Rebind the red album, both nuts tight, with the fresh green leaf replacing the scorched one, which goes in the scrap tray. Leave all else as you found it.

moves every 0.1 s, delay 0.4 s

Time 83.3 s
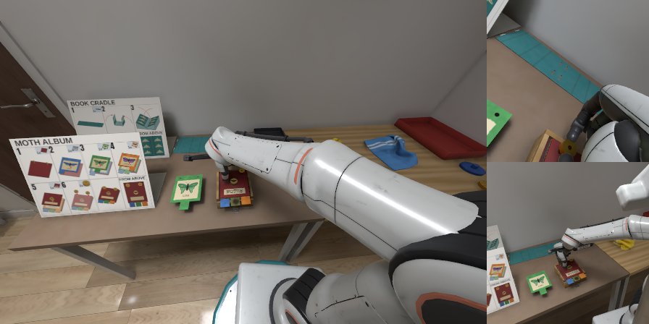C545 R480631366500600500496500600008t524546654i525587655m509564589r486561580l469559572e542531253

R547500514500518500500
R546500514500518499500
R546500514500518498500
R542505513500517499500t500508497i501492496
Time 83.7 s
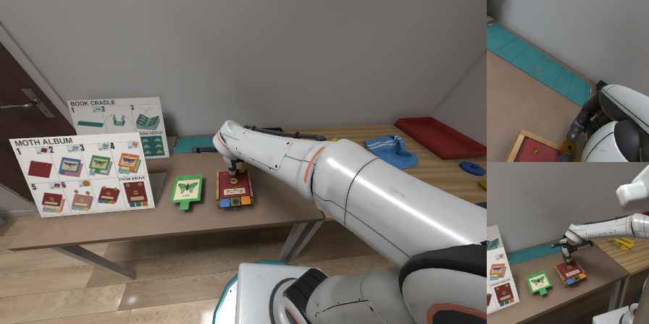C545 R494628371500600500513500599008t524546654i525587655m509564589r486561580l469559572e542531251

R535513511500515499500
R523528507501509498500
R512539503
R504537500
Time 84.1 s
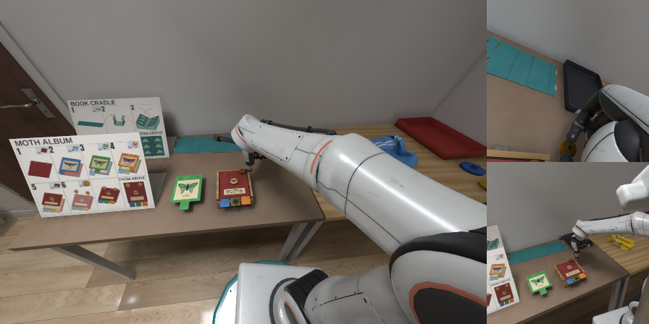C545 R513628377499600500539501592008t524546654i525587655m509564589r486561580l469559572e540531253

R501528500
R500518500
R500512499500500500500t501506498i501494497
R500506499t500502499i500498499
